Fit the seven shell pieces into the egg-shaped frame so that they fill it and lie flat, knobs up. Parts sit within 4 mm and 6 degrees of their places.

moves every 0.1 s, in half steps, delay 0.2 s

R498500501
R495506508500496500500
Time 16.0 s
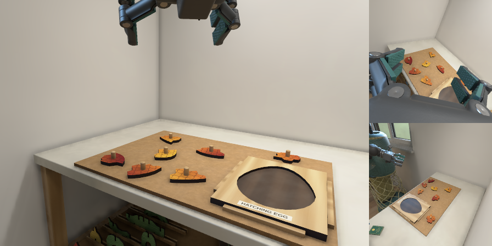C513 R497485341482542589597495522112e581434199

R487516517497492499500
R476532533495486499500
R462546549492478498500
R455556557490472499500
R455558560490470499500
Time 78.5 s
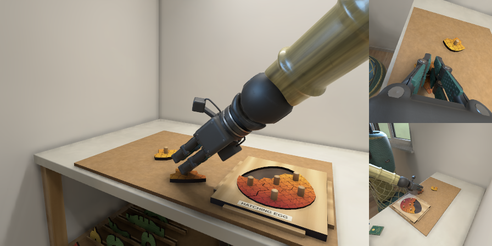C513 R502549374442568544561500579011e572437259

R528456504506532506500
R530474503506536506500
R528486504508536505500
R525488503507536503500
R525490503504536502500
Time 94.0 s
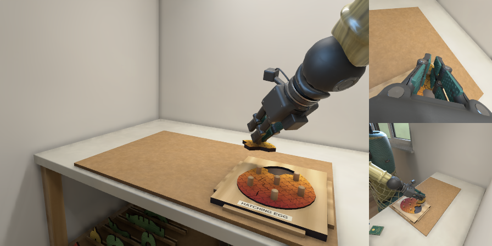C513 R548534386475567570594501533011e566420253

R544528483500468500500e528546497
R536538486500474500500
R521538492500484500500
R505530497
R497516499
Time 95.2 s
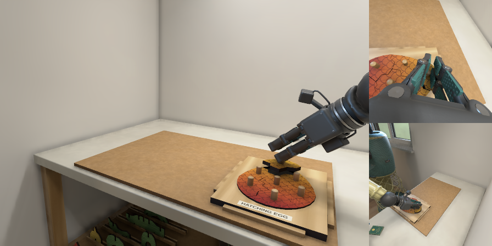C513 R560544381455567559580501560011e574433252

R497498502
hold
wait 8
R500502500
R499506498
R499508498
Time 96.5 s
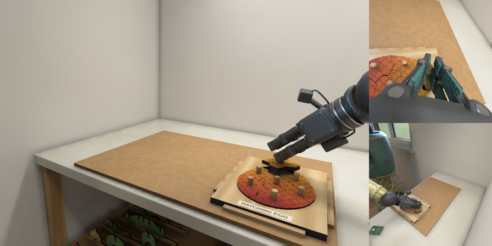C513 R559544382455567559580501560011e573433252

R500506500
R500504500
R498504501
R496502498
R495500496
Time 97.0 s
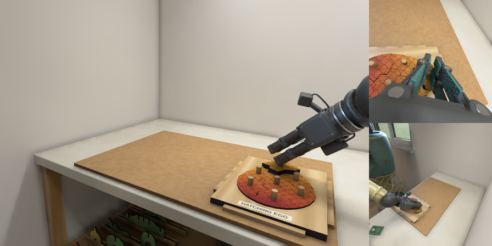C513 R560546381455567559580501560011e574434252

R494500494500502500500
R495500496
R496502498
hold
R499504498
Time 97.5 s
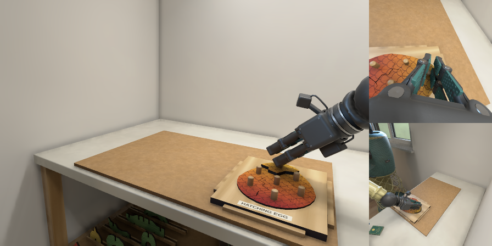C513 R559546381456567560581501559011e574434252

R500504500
R498504501
R498502501
R498504501
R500504500
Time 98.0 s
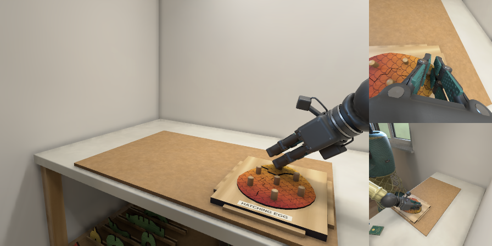C513 R559548381456567560581501559011e574435252

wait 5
R499502498
hold
R500500500
hold
R498500501
hold
hold
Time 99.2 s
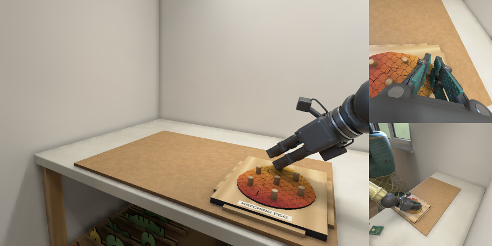C513 R559548381456567560581501559011e575435252

hold
R497500499500500500521
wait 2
R500498500
R500496500
R500484500
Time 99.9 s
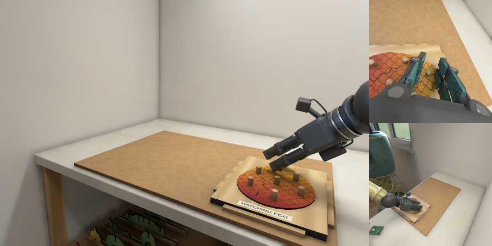C513 R559548380456567560581501559032e575436252

R497468499
R494444494
R491426489500500500540
R489418481500500500540
R483422475500500500540
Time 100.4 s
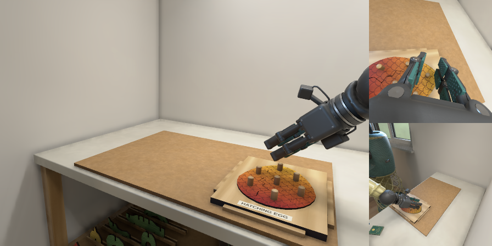C513 R558540380456567560581501559032e573431250

R481432469500500500540
R480442467500498500538
R485460474
R489476486
R494492494498500501500
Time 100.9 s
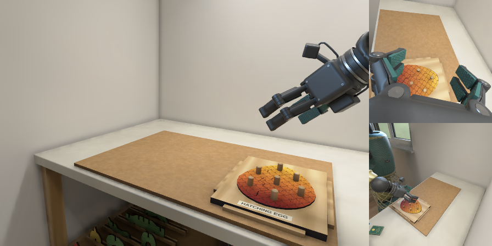C513 R554521372456566560581500559112e568416240

R499496498
hold
hold
R498500501
hold
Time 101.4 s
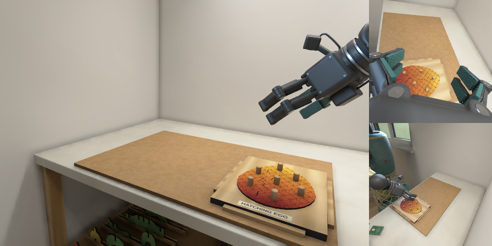C513 R553519370456567560581501559112e566413237

hold
hold
hold
hold
hold
